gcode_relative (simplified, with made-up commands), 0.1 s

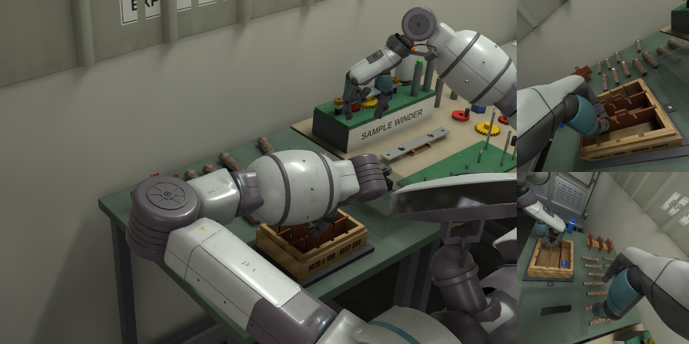R 756 -388 252, 1 0 -100, 51 86 0, 34, tips 22 21 153, 22 95 155, 8 55 93. L 634 -118 90, 8 -3 -100, -98 -20 -8, 0, tips 21 -46 153, 25 -67 155, 9 -56 79. Base. Camera -321 857 1126, 64 -54 -55, -63 -78 3

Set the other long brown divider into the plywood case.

T1 G91 G1 X0.0 Y0.0 Z0.0 A0.0 B0.0 C0.0 S33.5
T2 G91 G1 X-0.1 Y0.0 Z8.1
T2 M100 (thumb) -0.2 1.3 0.1
